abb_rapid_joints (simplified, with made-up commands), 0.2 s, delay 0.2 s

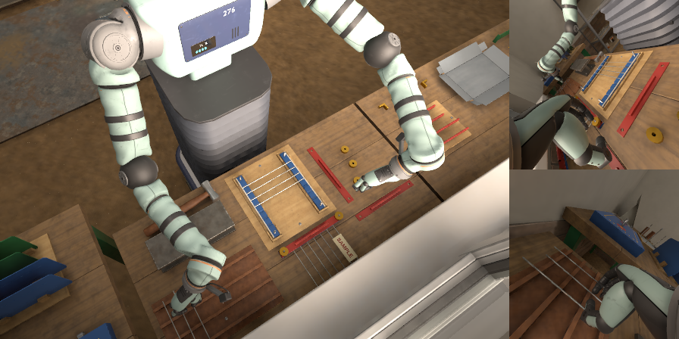R joints 39 23 -12 63 25 -110 139, 573 -382 30, 17 0 -99, 0 -100 0, 4, tips 14 27 90, 15 52 92, 5 36 63. L joints 63 40 -53 51 134 -93 -63, 558 204 98, 0 0 -100, 21 98 0, 19, tips 14 -17 91, 14 -61 92, 5 -36 62. Torso joints 251. Base. Camera 709 -263 1001, -37 22 -90, 52 85 0
T_ROB_R: MoveAbsJ [38.9,22.8,-12.0,63.3,25.0,-109.5,139.3], v10, fine, tool0;
T_ROB_R: g_MoveTo 4.4;
T_ROB_R: Set_thumb [14.3,27.2,90.3];
T_ROB_R: Set_index [14.8,52.0,91.8];
T_ROB_R: Set_middle [5.4,36.5,62.5];
T_ROB_L: MoveAbsJ [62.6,39.9,-53.5,50.6,134.5,-92.6,-63.0], v10, fine, tool0;
T_ROB_L: g_MoveTo 19.1;
T_ROB_L: Set_thumb [13.9,-17.1,90.6];
T_ROB_L: Set_index [13.7,-61.3,91.6];
T_ROB_L: Set_middle [5.2,-36.3,61.9];
Set_torso [251.3];
Set_base [0.0,0.0,0.0];

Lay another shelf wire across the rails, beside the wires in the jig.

T_ROB_R: MoveAbsJ [39.0,22.8,-13.1,60.8,23.9,-106.0,139.2], v50, fine, tool0;
T_ROB_R: g_MoveTo 4.8;
T_ROB_R: Set_thumb [14.4,26.6,90.3];
T_ROB_R: Set_index [14.8,51.4,91.7];
T_ROB_R: Set_middle [5.4,36.6,62.1];
T_ROB_L: MoveAbsJ [62.6,39.8,-53.5,50.5,134.5,-92.6,-63.0], v10, fine, tool0;
T_ROB_L: g_MoveTo 18.9;
T_ROB_L: Set_thumb [13.9,-16.4,90.6];
T_ROB_L: Set_index [13.7,-61.4,91.6];
T_ROB_L: Set_middle [5.2,-36.3,62.0];
